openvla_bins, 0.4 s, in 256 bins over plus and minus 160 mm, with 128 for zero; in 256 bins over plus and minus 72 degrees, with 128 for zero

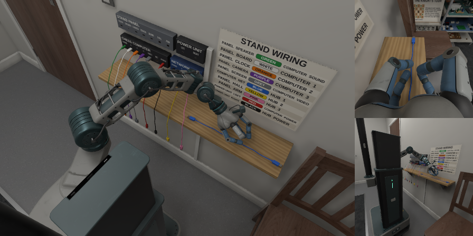R 287 84 1007, 66 72 21, -75 61 24, 21, tips 0 -14 158, 21 0 125, 0 26 158, -26 0 157. Base. Camera 1693, 0 -61 -80

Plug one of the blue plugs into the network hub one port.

133 133 130 127 129 129 33 128 128 128 128 128 128 128 128 128 128 128 128 128 128 128
